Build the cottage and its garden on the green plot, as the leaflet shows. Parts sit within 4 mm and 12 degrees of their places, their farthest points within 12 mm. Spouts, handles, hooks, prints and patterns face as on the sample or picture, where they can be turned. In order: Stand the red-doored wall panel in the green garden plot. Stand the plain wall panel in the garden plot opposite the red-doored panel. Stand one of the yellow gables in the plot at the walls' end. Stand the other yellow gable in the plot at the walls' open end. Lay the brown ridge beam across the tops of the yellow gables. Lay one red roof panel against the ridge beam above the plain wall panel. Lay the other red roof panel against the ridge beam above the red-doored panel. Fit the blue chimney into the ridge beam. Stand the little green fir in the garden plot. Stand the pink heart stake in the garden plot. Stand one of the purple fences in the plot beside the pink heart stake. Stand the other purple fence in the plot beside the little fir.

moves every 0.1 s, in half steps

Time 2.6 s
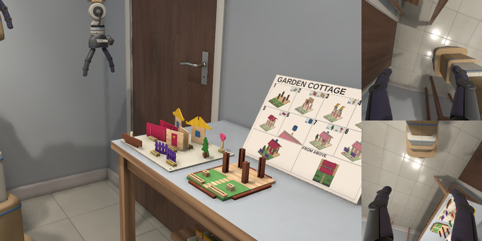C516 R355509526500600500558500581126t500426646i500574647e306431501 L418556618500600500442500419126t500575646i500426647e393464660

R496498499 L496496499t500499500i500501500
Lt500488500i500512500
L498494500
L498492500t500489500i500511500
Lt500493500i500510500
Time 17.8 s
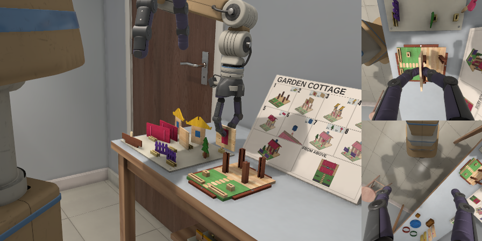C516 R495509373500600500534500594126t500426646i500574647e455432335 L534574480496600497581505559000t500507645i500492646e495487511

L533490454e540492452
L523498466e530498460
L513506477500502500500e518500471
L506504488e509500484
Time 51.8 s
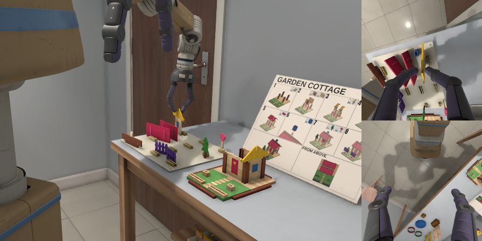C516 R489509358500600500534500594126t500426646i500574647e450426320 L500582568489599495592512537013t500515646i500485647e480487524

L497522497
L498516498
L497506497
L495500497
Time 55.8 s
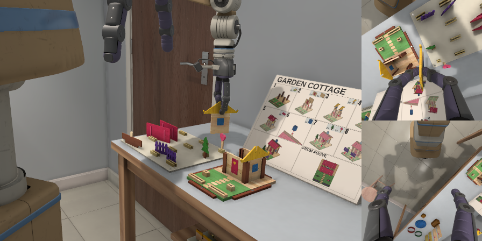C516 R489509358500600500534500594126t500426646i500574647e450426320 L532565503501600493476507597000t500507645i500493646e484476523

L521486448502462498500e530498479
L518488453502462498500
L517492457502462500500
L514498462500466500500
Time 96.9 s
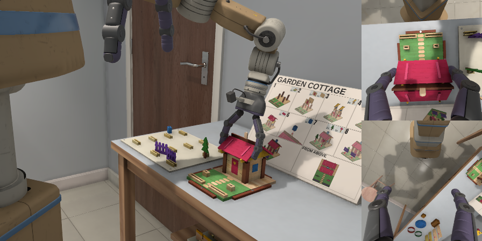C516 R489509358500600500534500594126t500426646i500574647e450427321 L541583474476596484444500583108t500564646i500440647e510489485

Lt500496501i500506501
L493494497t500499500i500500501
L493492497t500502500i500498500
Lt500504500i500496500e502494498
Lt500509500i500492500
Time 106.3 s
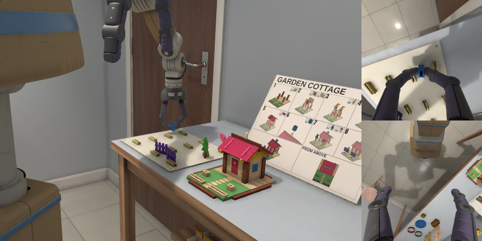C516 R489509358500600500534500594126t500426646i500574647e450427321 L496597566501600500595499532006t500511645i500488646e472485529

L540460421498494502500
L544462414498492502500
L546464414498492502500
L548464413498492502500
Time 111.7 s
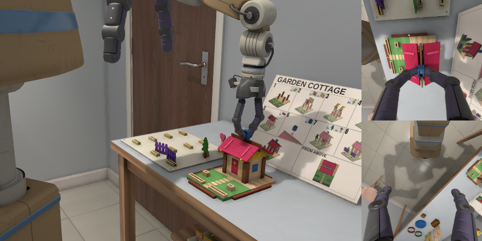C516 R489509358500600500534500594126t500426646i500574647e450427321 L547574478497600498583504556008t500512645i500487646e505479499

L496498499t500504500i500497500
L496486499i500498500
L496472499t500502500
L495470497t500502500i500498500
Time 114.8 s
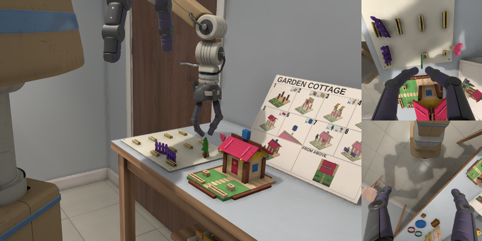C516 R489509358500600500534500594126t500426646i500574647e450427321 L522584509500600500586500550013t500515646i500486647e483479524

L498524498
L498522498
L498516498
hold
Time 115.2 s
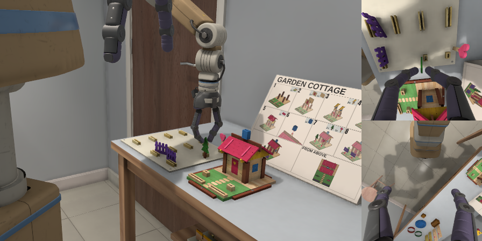C516 R489509358500600500534500594126t500426646i500574647e450427321 L522589509500600500586500550013t500515646i500486647e485481522

hold
hold
Lt500494500i500505500
hold
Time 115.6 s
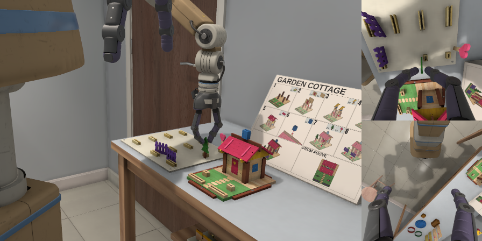C516 R489509358500600500534500594126t500426646i500574647e450427321 L522590508500600500586500550009t500513646i500487647e485481522

Lt500494500i500505500
Lt500494500i500506500
Lt500495500i500506500
Lt500495498i500507497
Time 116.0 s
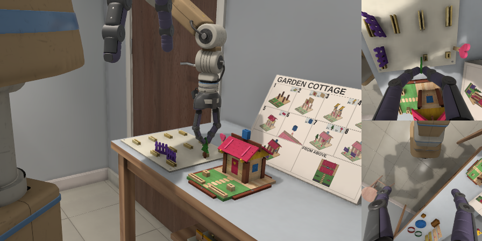C516 R489509358500600500534500594126t500426646i500574647e450427321 L522589508500600500586500550000t500508647i500491648e485481522

Lt500485491i500523487
Lt500476484i500535475
L498498498t500473482i500538472
hold
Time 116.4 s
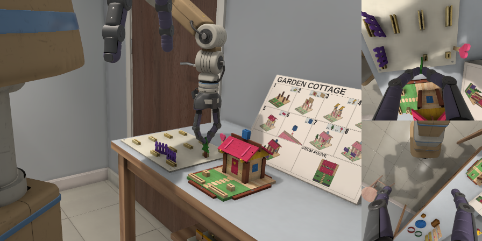C516 R489509358500600500534500594126t500426646i500574647e450427321 L522590508500600500586500550000t500506645i500492646e485481522

Lt500474484i500538473
hold
hold
L495486489
L496478474
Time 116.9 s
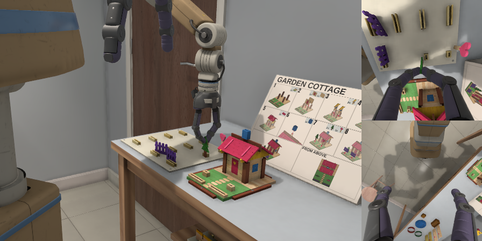C516 R489509358500600500534500594126t500426646i500574647e450427321 L522589508500600500586500550000t500506645i500492646e484481523

L497476449500498500500
L496478427498494502500
L495484413497492505500e535502472
L495488405495492505500e546502461
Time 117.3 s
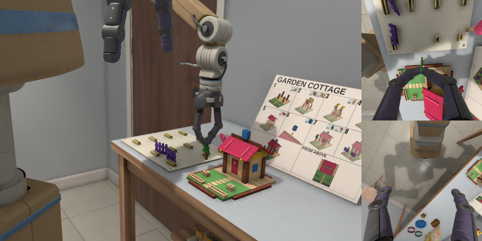C516 R489509358500600500534500594126t500426646i500574647e450427321 L521585491498600498584503554000t500506645i500492646e488481520

L495492413497494505500e541504462
L494492430497494505500e531512466
L494496448e524510472
L494500466
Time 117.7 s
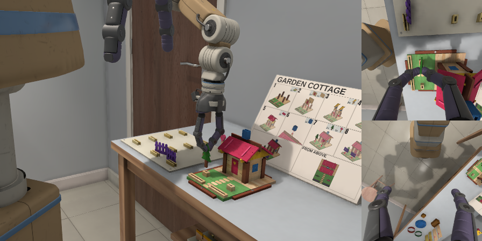C516 R489509358500600500534500594126t500426646i500574647e450427321 L521584477495600497582506557000t500506645i500492646e495482513

L496498480
L496496493
hold
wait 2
L500502498
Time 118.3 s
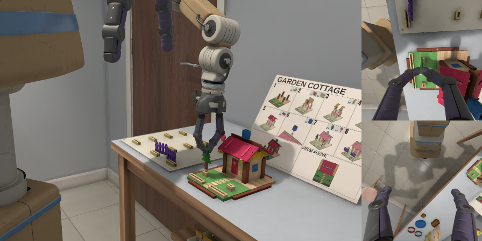C516 R489509358500600500534500594126t500426646i500574647e450427321 L521584475495600496582506557000t500506645i500492646e496482512

L500506498500500502500
L500510498
L498508498
L498504498
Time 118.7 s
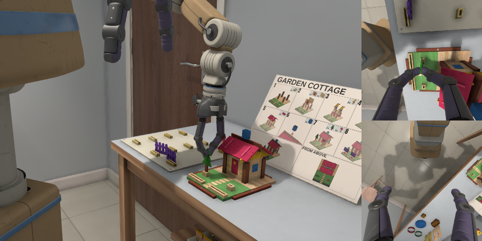C516 R490509358500600500534500594126t500426646i500574647e450427321 L521587475494600497582507557000t500506645i500492646e497484510

hold
hold
L496504501
L496512501
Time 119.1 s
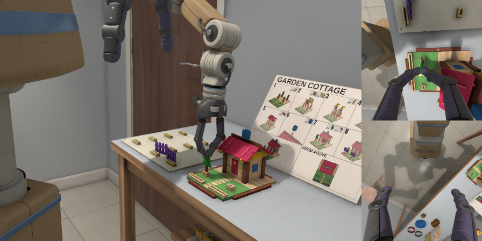C516 R489509358500600500534500594126t500426646i500574647e450427321 L521588475494600496582507557000t500506645i500492646e497484510

L498512498
L498512498
L498512498
L496512499
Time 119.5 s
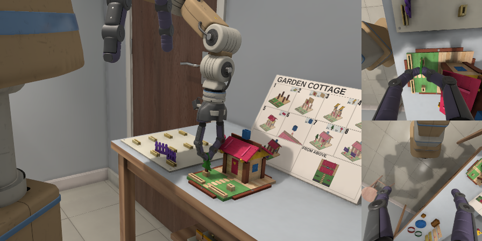C516 R489509358500600500534500594126t500426646i500574647e450427321 L521590475494600496582507557000t500506645i500492646e498485509

hold
hold
hold
L496516501
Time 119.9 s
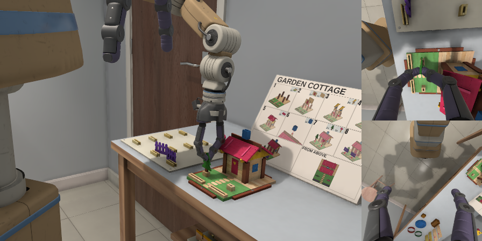C516 R489509358500600500534500594126t500426646i500574647e450427321 L521590475495600496582507557000t500505645i500492646e498485509

L496522501
hold
L494512501
hold
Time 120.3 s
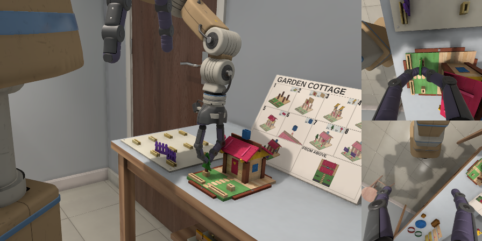C516 R489509358500600500534500594126t500426646i500574647e450427321 L521592475495600496582507557000t500505644i500492646e498486509

hold
L494504501t500487493i500522489
L494500501t500499500i500501500
Lt500502500i500498500
Lt500504500i500497500
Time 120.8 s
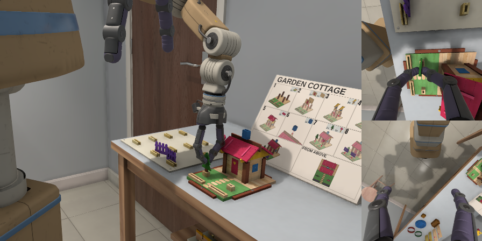C516 R490509358500600500534500594126t500426646i500574647e450427321 L521592475494600496582507557001t500507645i500490647e498486509

Li500498499
Lt500503500
L498492498t500504500i500497500
L498480498t500506501
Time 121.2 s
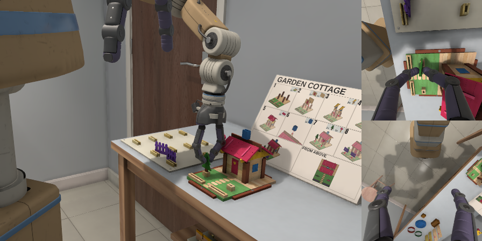C516 R489509358500600500534500594126t500426646i500574647e450427321 L521592475494600497582506557006t500510645i500488646e498486509

L501464504
L507452523504502501500t500503501
L514450544509506502500
L522470569513508503500
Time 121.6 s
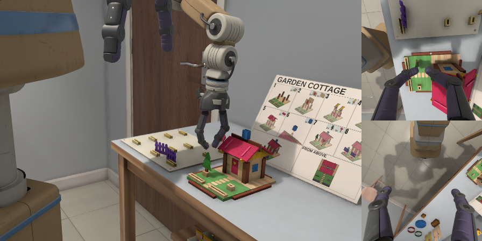C516 R489509358500600500534500594126t500426646i500574647e450427321 L523583480494600500583505555013t500515646i500486646e496482512

L528494588515510505500
L532504595518510506500
L531506593518510506500
L532506595520510506500
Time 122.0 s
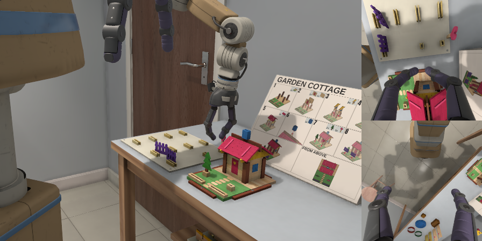C516 R490509358500600500534500594126t500426646i500574647e450427321 L531584503489599513587503549013t500515646i500486646e498482510

L532506595519510504500e528510463
L531506589517510504500
L528504578517508502500
L518502560513506501500
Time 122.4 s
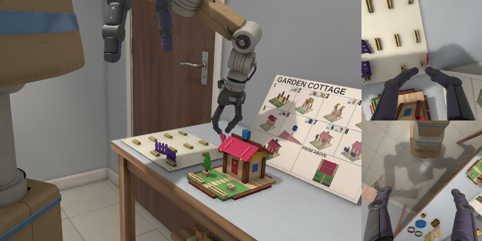C516 R490509358500600500534500594126t500426646i500574647e450427321 L537586522487596525590501544013t500515646i500486646e503485502

L510500537508506500500
L504498518
hold
hold
hold
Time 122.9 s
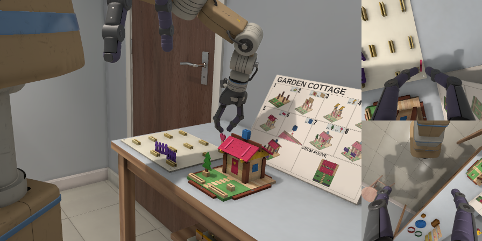C516 R489509358500600500534500594126t500426646i500574647e450427321 L539586526487595528591500542013t500515646i500486646e504487499

hold
L493504497502504500500
L493512497502506500500
L494518499500504500500
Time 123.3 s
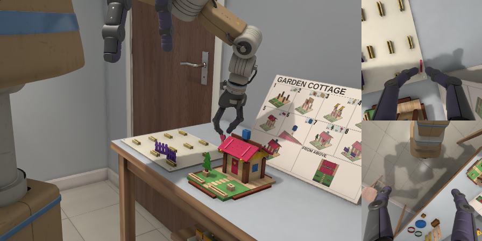C516 R489509358500600500534500594126t500426646i500574647e450427321 L539588526488595529592500540013t500515646i500486646e504488499

L496522499
L497520497
L495516497
hold
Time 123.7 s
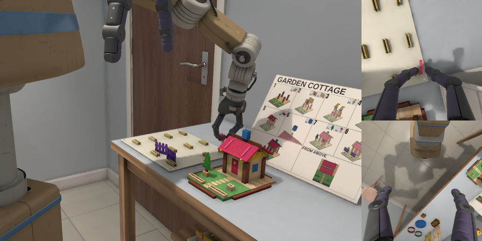C516 R490509358500600500534500594126t500426646i500574647e450427321 L538593526488595529592500539013t500515646i500486646e504493496

L496498499
hold
hold
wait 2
L493494497
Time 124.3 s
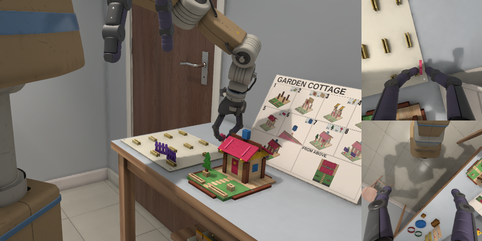C516 R489509358500600500534500594126t500426646i500574647e450427321 L539593526488595529592500539013t500515646i500486646e504493496

hold
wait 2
Lt500496500i500505500
hold
Lt500496500
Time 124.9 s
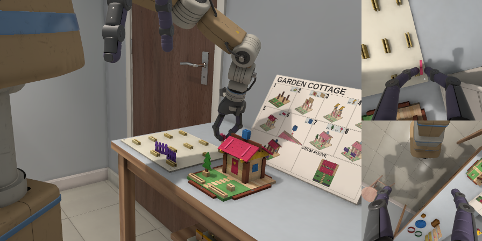C516 R489509358500600500534500594126t500426646i500574647e450427321 L538593526488595529592500539010t500513646i500487647e504493496

Lt500496500i500505500
Lt500496500i500505500
Lt500499500i500501500
Lt500491495i500515492
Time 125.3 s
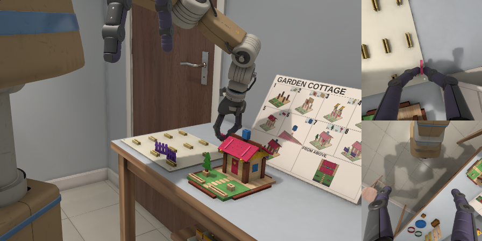C516 R489509358500600500534500594126t500426646i500574647e450427321 L538593526488595529592500539003t500510646i500491647e504493496

Lt500481489i500529482
Lt500474483i500538472
Lt500475485i500537474
hold
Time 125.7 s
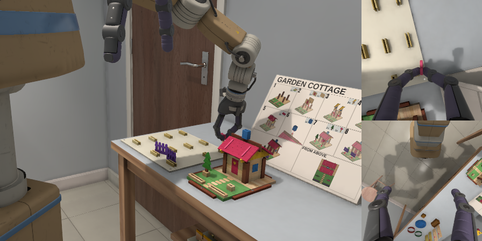C516 R489509358500600500534500594126t500426646i500574647e450427321 L539593526488595529592500539000t500508644i500493646e504493496

hold
L495480497
L492462494
L488444482
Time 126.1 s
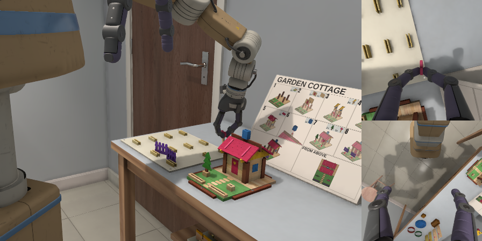C516 R490509358500600500534500594126t500426646i500574647e450427321 L538590525488595528592500539000t500508644i500493646e504489499

L482434467
L475440442500496502500
L467454426498492502500
L464466414498490502500
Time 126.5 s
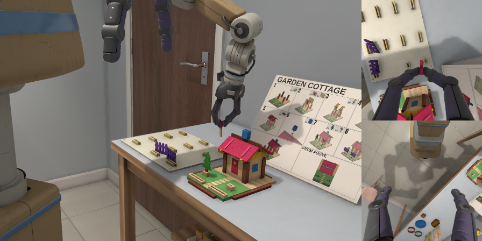C516 R489509358500600500534500594126t500426646i500574647e450427321 L534578514488595528591500541000t500508644i500493646e501480506

L465476408499490504500e517488478
L470482404499490504500e528484461
L478482402499492504500e532482450
L486480401497492505500e534482441
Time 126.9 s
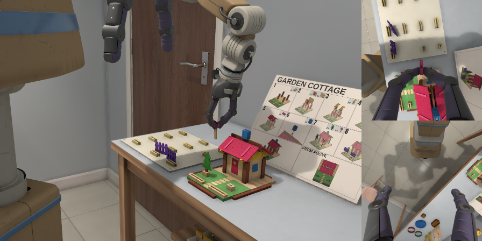C516 R489509358500600500534500594126t500426646i500574647e450427321 L528574494484595527588501547000t500508644i500493646e505476500

L496480400497490503500e534480433
L505482403498490502500e534486423
L513482405498492502500e532486415
L520484407498492502500
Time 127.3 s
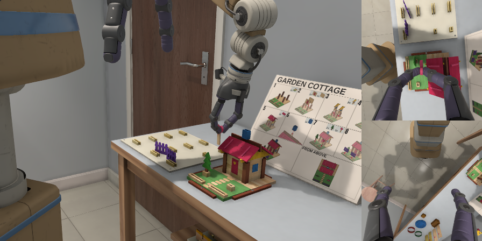C516 R489509358500600500534500594126t500426646i500574647e450427321 L530570473481595524585504553000t500508644i500493646e512472485

L524490408498490502500
L522518417498492502500
L517546430498494500500
L509562457
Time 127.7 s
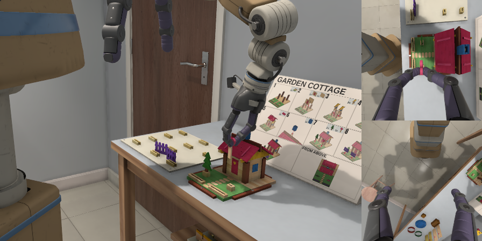C516 R490509358500600500534500594126t500426646i500574647e450427321 L535575455477595523581506558000t500508644i500493646e515478465

L502566483
L499554496
L496536499
L496516499
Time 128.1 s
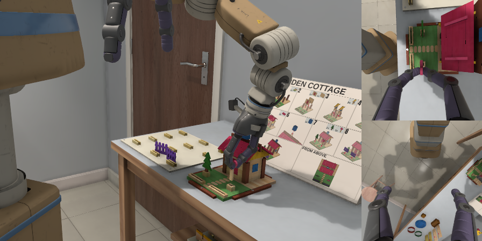C516 R489509359500600500534500594126t500426646i500574647e450427321 L536587453477595522581506558000t500508644i500493646e513487458

hold
hold
hold
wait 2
L494496501
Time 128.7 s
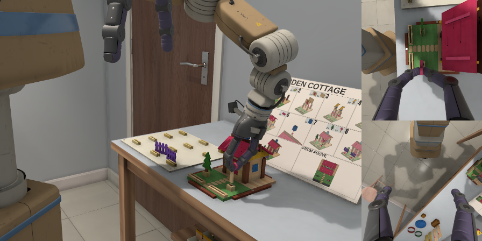C516 R489509358500600500534500594126t500426646i500574647e450427321 L536588453478595522581505558000t500508644i500493646e513488458

hold
L496496501
L496496501
hold
hold
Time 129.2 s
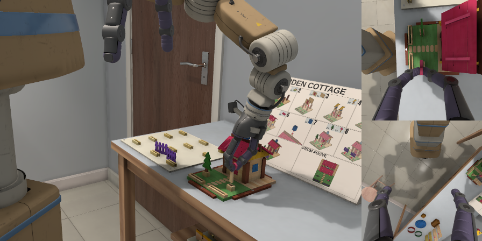C516 R489509358500600500534500594126t500426646i500574647e450427321 L536588453478595522581505558000t500508644i500493646e513488458

L496502501500498500500
L496506501
L494508499
L494506499
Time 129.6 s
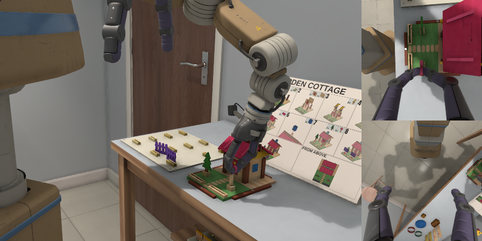C516 R489509358500600500534500594126t500426646i500574647e450427321 L536590453478595522581506559000t500508644i500493646e512489457

L496502499
hold
hold
L494496501
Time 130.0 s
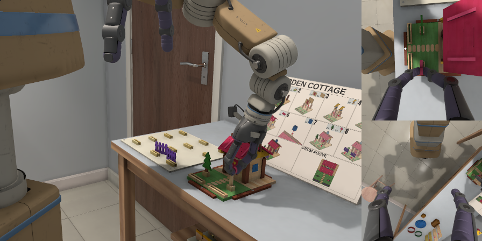C516 R489509358500600500534500594126t500426646i500574647e450427321 L536590453478595522581506559000t500508644i500493646e512490456

hold
hold
L496504499
L496510499
